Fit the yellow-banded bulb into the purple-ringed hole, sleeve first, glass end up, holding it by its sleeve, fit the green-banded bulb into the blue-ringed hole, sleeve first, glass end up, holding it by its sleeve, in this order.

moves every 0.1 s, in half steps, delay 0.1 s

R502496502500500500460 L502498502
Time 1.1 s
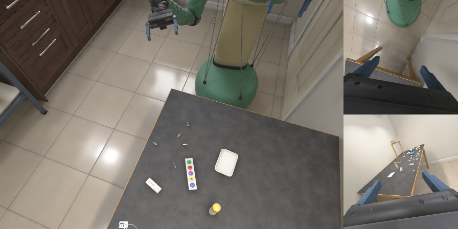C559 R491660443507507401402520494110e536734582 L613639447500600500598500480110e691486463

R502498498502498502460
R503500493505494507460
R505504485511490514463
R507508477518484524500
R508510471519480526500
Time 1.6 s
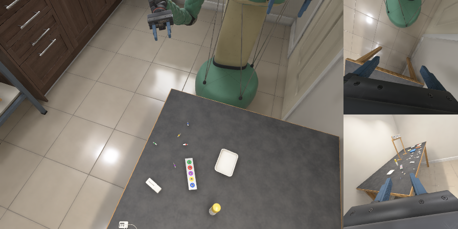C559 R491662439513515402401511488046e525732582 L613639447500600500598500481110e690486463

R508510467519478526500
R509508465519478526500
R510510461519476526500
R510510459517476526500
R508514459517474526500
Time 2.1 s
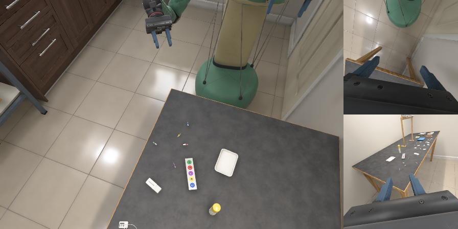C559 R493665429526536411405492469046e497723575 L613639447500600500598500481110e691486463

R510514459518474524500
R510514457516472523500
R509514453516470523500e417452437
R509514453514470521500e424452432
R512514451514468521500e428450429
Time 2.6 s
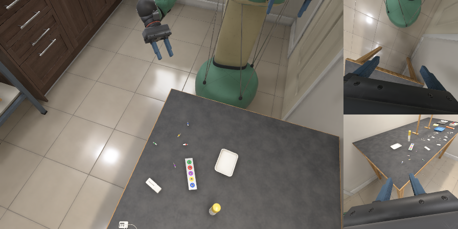C559 R495670417538555425420479444046e474711562 L613639447500600500598500481110e691486463

R513516454515468519500
R512514451513468519500
R510514451511468516500
R510514449511468516500
R510516449511466514500e477466410
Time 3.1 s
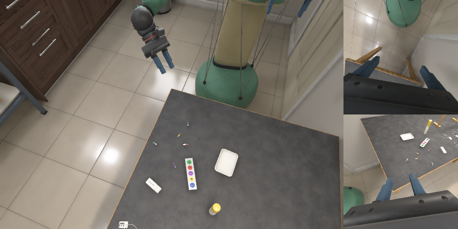C559 R497675404547569445443476421046e460698543 L613639447500600500598500480110e691486463

R510516447511464514500e486470406
R512516449512466513500e492472407
R512516449510464512500e498470406
R512516447510464512500e505472403
R512516447510464510500e511474402
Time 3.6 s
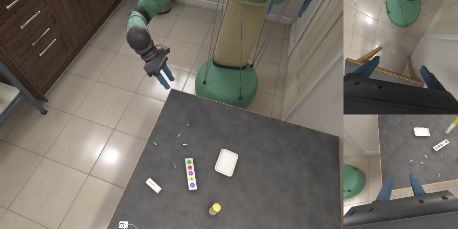C559 R500681389553579469475480405046e458691520 L613639447500600500598500481110e691486464

R510516449511464508500e516476405
R510516449509462506500
R512514449509462504500e516464407
R512514451509464504500e502446415
R511512453507464503500e492430417
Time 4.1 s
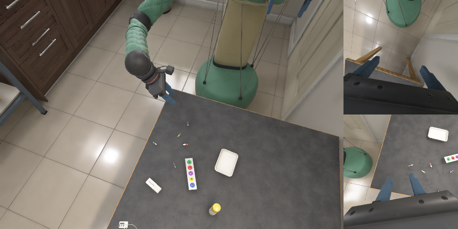C559 R502686376555583495508489401046e460681497 L613639447500600500598500481110e691486464

R509514455508462502500e494424417
R509514455510462500500e505424413
R509512455511462498500e515426411
R508512457509464496500e524428411
R508512459509464496500e532430408
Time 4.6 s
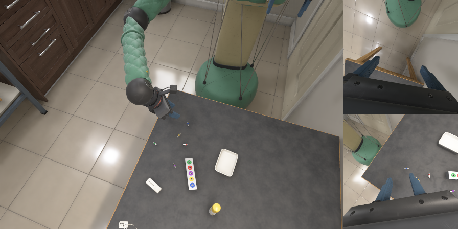C559 R504691363553582522542497409046e461662476 L613639447500600500598500480110e691486464

R508510461509464496500e542432408
R509510463509464494500e555438405 L504498503
R509510465510464492500e567444405
R508510469510466492500e577450409
R509512473510466490500e587450407
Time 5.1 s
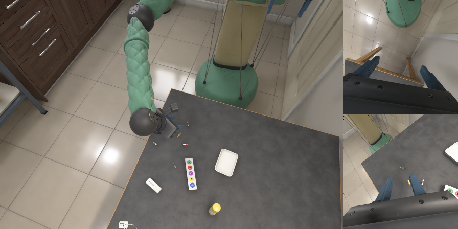C559 R506695353548575546569500427046e472646455 L613640447500600500598500481110e691486464

R508512479508472491500e583454420
R506514489505482497500e566470442
R504510499502492498500e546484462
R504502503500498500500
hold
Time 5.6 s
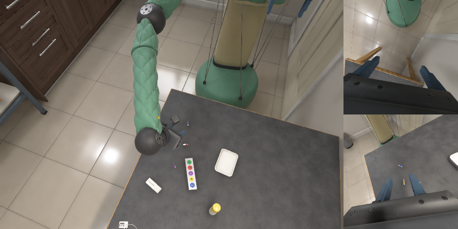C559 R506698350544570556578500438046e481639446 L613639447500600500598500481110e690485464

hold
hold
hold
hold
R503496505
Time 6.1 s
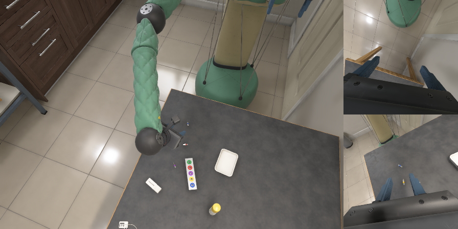C559 R507698350544571556578500438046e481639446 L613639447500600500598500481110e691486464

R503494507
hold
hold
hold
R506504503500500500487
R507512505500502500500e523502484
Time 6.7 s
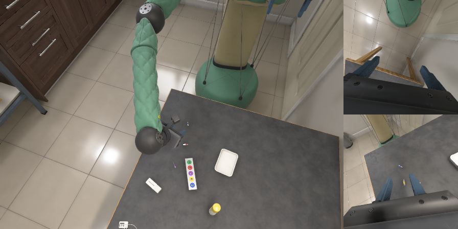C559 R507699350544571555578500438046e481639446 L613639447500600500598500480110e690486464

R509526508500504500500e521502486
R507532507498506500500e519508487
R507530505498506502500
R505520505500504502500
R506508503500502500500
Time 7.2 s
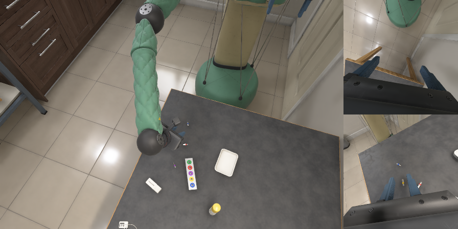C559 R508706351546571553576500435033e480640447 L613639447500600500598500481110e691486464

hold
hold
hold
hold
R501498504500502500486
R503502505
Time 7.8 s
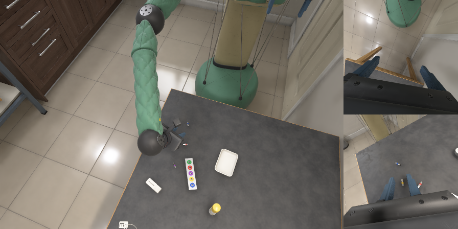C559 R508707351547571553575500434031e480641447 L613639447500600500598500481110e691486464

R505506505500502502500
R507506503500502502500
R505506505
R503506505500502500500
R501506504
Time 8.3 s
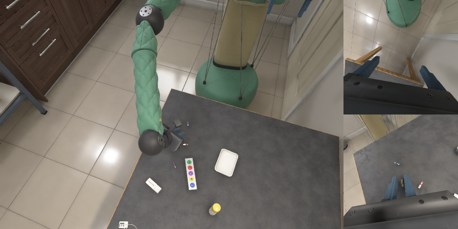C559 R509709352547571552574500433019e480642448 L613639447500600500598500481110e691486464

R502506502
R504506503
R504504503
hold
R502500502
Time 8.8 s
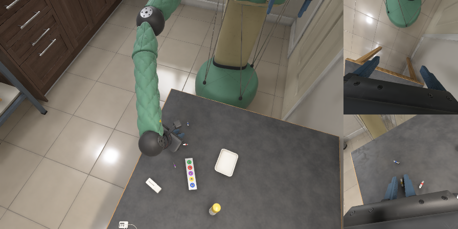C559 R509711352547571552574500433019e480643448 L613639447500600500598500481110e691486464

R502500502
R504500503
R504496503
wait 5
R502496502500500500497
hold
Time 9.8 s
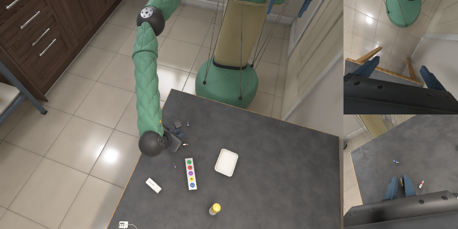C559 R509712352547571552574500433018e481643448 L613639447500600500598500481110e691486464

hold
R504496503500500500497
hold
R504496503500500500497
hold
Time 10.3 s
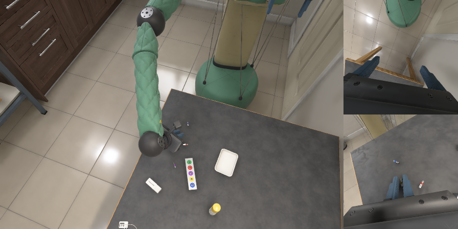C559 R509712352548571552574500433009e481643447 L613639447500600500598500481110e691486464

R502496502500500502497
hold
hold
hold
hold
R504490503498504500507
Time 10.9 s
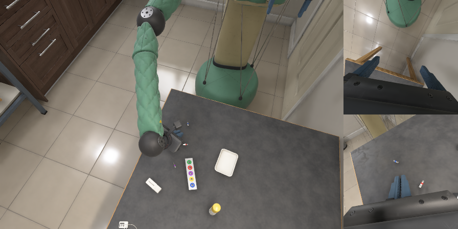C559 R509712352547571552574501433005e481643447 L613639447500600500598500481110e691486464

R504486503498510500500
R502486502498520502500
R502490502498528502500
R504492501498534502500
R504496501498536502500
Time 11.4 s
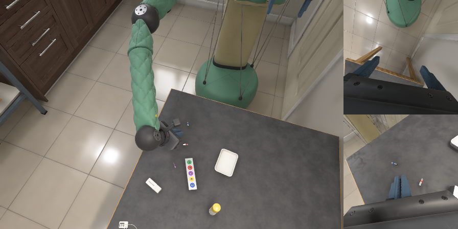C559 R509710352555573541560500420006e473644454 L613639447500600500598500481110e691486464

R504496501498536502500
R502496498498536500500
R502496498500536498500
R502498500501538496500
R504498501501536496500
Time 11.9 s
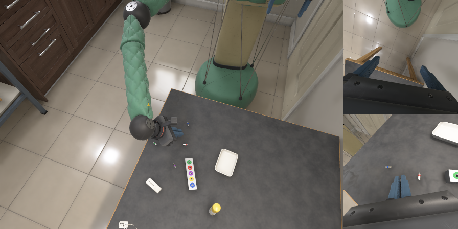C559 R509710351566572521530500405006e463647465 L613639447500600500598500480110e691486464

R502500500501532496500
R502500498499524496500
R502502500498516498500
R504502501500508498500
R504500501
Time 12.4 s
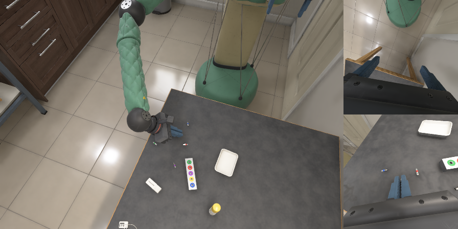C559 R510711351571570508512500401006e458649471 L613639447500600500598500481110e691486464

R502500502
R502498502
R502498502
hold
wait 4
R504498501
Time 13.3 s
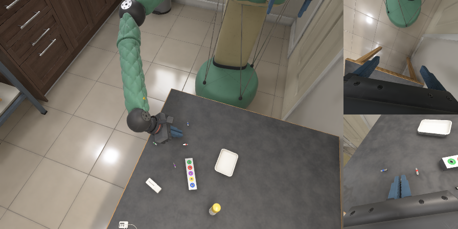C559 R510712351571570508512500401006e459650471 L613639447500600500598500481110e691486464

hold
hold
hold
R504498501500500502513
hold
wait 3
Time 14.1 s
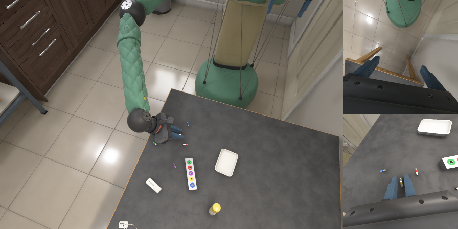C559 R510712350570571508512500401018e459650471 L613639447500600500598500481110e691486464

hold
R500496502502498490500
R495494503502494480500
R494492501503490474500
R494490501505490473500
R494490501505490473500
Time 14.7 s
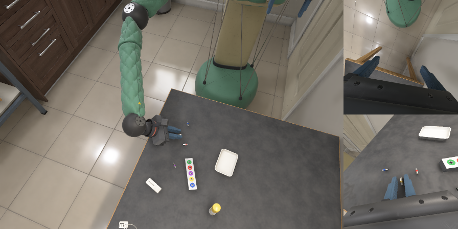C559 R508711350580558514517500402019e464653467 L613639447500600500598500481110e691486464

R495492503505492476500 L504498503
R500492502503494486500
R502494502
hold
hold
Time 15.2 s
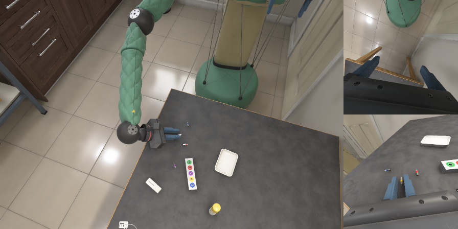C559 R507710350586548519522500402019e468655464 L613639447500600500598500481110e691486464

hold
R504498503500506502500
R506498503500514502500
R504498503500516502500
R504498503500512500500
R504498501498508500500
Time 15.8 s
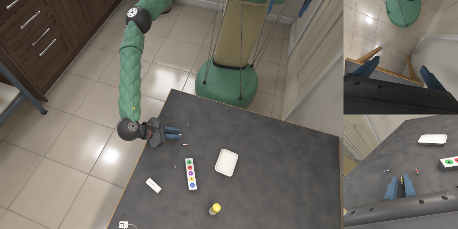C559 R508711351586549512514500401019e464657469 L613639447500600500598500481110e691486464

R502500500
R502500500
R504500503
R501500504
R501502504
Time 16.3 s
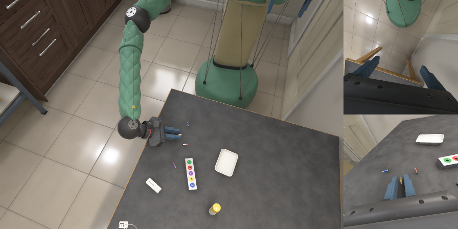C559 R508711350587549509511499401018e464657470 L613639447500600500598500480110e691486464

R502496502
hold
hold
hold
hold
hold
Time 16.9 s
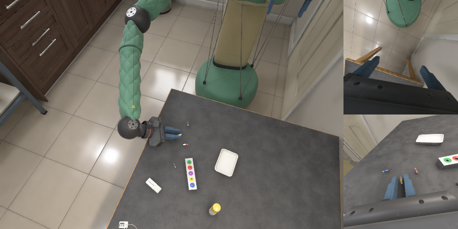C559 R508711350587549509511500401018e464657470 L613639447500600500598500481110e691486464

R502496502500500502497
hold
hold
R504496503500500500497
hold
R502496502500500500497
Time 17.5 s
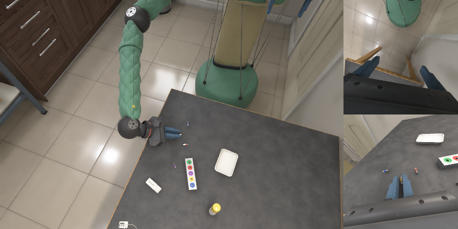C559 R508711351587549509511500401012e463657470 L613639447500600500598500481110e691486464

hold
R502496502500500500497
hold
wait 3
R504490501500500500507
R504482501
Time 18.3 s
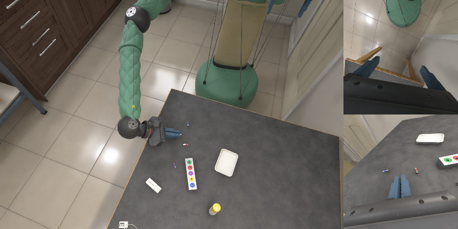C559 R508711351587549510511500401005e463657470 L613639447500600500598500481110e691486464

R502474500499500504500
R503470496497500507500
R506464489495500517500
R508462481491498527500
R509464475489498535500
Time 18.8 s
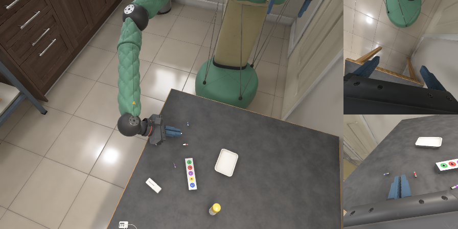C559 R508705349582556508511498401005e461651469 L613639447500600500598500481110e691486464

R510470471488500538500
R510474469488500538500
R510478467489498537500
R511480463489498537500
R514482462490498539500
